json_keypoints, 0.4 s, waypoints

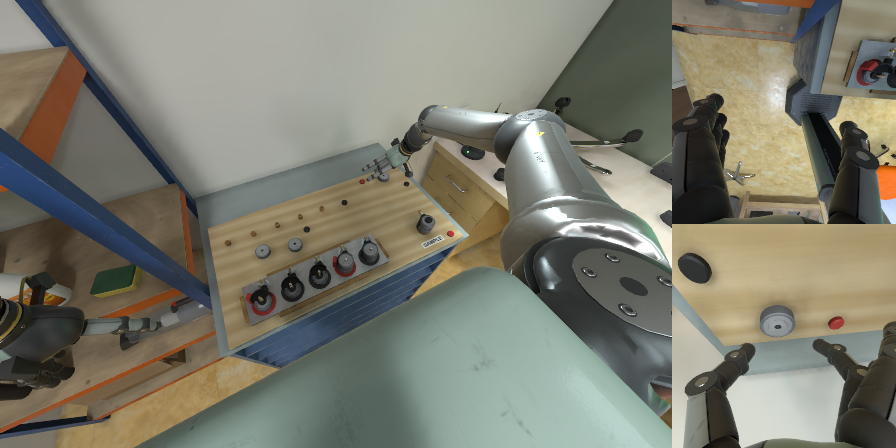R 689 -538 925, 42 8 -90, -4 100 7, 66, tips 0 -43 145, 23 102 129, 0 41 147, -23 101 130. L 348 312 1105, 0 0 -100, 0 -100 0, 126, tips 0 76 145, 23 -74 147, 0 -74 147, -23 -74 147. Base. Camera 121 -32 1551, 52 -25 -81, -43 -90 0
{"right": {"points": [637.7, -547.6, 1033.0, 690.2, -581.0, 921.6, 686.9, -494.8, 927.8], "thumb": [0.0, -43.1, 144.9], "index": [23.0, 102.3, 129.0], "middle": [0.0, 41.1, 146.7], "ring": [-23.0, 101.4, 130.3]}, "left": {"points": [348.5, 311.9, 1225.1, 348.2, 239.0, 1105.0, 348.2, 385.1, 1105.2], "thumb": [0.0, 75.7, 144.9], "index": [23.0, -74.1, 146.5], "middle": [0.0, -74.1, 146.5], "ring": [-23.0, -74.1, 146.5]}, "base": [0.0, 0.0, 0.000]}

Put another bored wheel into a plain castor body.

{"right": {"points": [637.9, -548.3, 1033.1, 690.5, -582.6, 922.0, 687.5, -496.1, 927.8], "thumb": [0.0, -43.4, 144.9], "index": [23.0, 102.4, 128.9], "ring": [-23.0, 103.2, 128.6]}, "left": {"points": [347.7, 312.2, 1225.3, 347.5, 239.2, 1105.3, 347.5, 385.3, 1105.4]}, "base": [-0.3, 0.0, 0.000]}
